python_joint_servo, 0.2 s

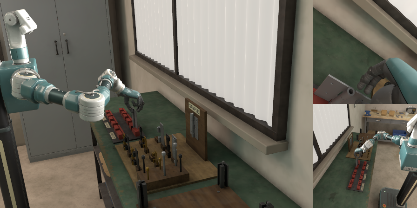R joints 76 45 -79 119 41 -83 75, 550 -87 914, 10 1 -100, 99 -4 10, 16, tips 15 31 124, 24 62 125, 6 62 125, -10 40 66, -21 39 59. Torso joints 630. Base. Camera 187 -1647 1490, 28 90 -33, 95 -31 -6
arm.servo_j([1.324, 0.794, -1.381, 2.070, 0.711, -1.444, 1.310])
arm.gripper.move(0.016)
arm.move_thumb(0.015, 0.031, 0.124)
arm.move_index(0.024, 0.062, 0.125)
arm.move_middle(0.006, 0.062, 0.125)
arm.move_ring(-0.010, 0.040, 0.066)
arm.move_little(-0.021, 0.039, 0.059)
torso.move(0.630)
base.move(0.000, 0.000, 0.000)

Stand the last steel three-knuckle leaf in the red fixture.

arm.servo_j([1.359, 0.824, -1.344, 2.074, 0.773, -1.458, 1.266])
arm.move_ring(-0.010, 0.041, 0.066)
arm.move_little(-0.022, 0.039, 0.058)
